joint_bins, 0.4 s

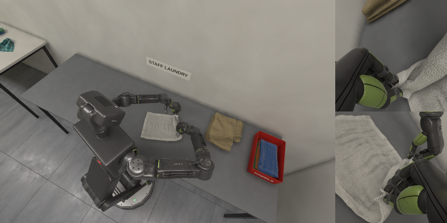R joints 91 48 -117 96 116 -32 -35, 471 -153 95, -9 5 -99, 43 90 1, 0, tips 15 46 124, 22 60 124, 4 55 127, -12 53 122, -28 54 109. L joints 54 12 -59 64 50 -52 -6, 604 -4 50, 7 0 -100, -68 73 -4, 0, tips 18 -34 125, 22 -50 126, 3 -48 126, -13 -47 121, -27 -49 110. Torso joints 464. Base. Camera -36 -420 1215, 43 34 -83, 70 -72 7

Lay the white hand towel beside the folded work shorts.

88 122 154 84 144 117 63 0 128 128 128 128 128 128 128 128 128 128 128 128 128 128 128 125 121 127 115 124 141 123 1 128 128 128 128 128 128 128 128 128 128 128 128 128 128 128 128 128 128 128
